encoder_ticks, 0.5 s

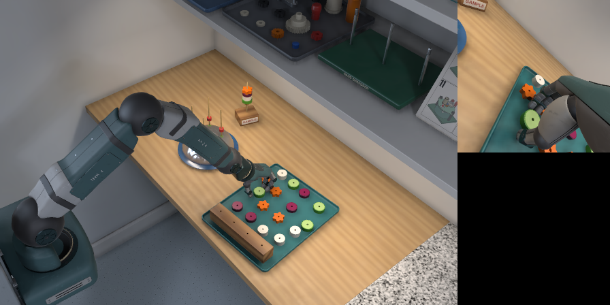R joints 2 50 96 -4 0, 692 -5 19, 2 0 -100, 100 -3 2, 39, tips 15 20 124, 21 74 125, 4 74 126. Torso joints 676. Camera -37 -920 1316, 40 59 -70, 82 -57 -1
2069,2619,3136,2005,2050,39,15,20,124,21,74,125,4,74,126,676

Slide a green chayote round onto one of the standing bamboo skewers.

2069,2620,3136,2004,2050,27,15,25,124,21,67,125,4,66,126,676
